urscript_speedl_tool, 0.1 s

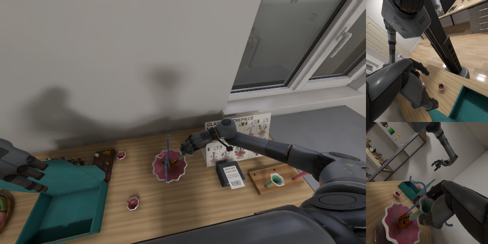R 24 559 311, -57 82 -5, -76 -55 -35, 35, tips 17 20 123, 26 73 124, 6 70 125, -14 43 56. L -427 381 120, 0 100 -1, -96 0 29, 47, tips 17 -3 124, 27 -89 125, 6 -44 75, -13 -40 66. Base. Head -10 48. Camera 797, 0 74 67, 100 0 0

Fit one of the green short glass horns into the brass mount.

speedl(in_tool([0.003, -0.005, 0.023, 0.00, 0.00, 0.00]), a=5) # right
rq_move(201) # right
set_thumb([0.000, 0.000, 0.000]) # right
set_index([0.000, 0.000, 0.000]) # right
set_middle([0.000, 0.000, 0.000]) # right
set_ring([0.000, 0.000, 0.000]) # right
speedl(in_tool([0.000, 0.000, 0.000, 0.00, 0.00, 0.00]), a=5) # left
rq_move(131) # left
set_thumb([0.000, 0.000, 0.000]) # left
set_index([0.000, 0.000, 0.000]) # left
set_middle([0.000, 0.000, 0.000]) # left
set_ring([0.000, 0.000, 0.000]) # left
set_base([0.000, 0.000, 0.00])
set_head([0.00, 0.00])
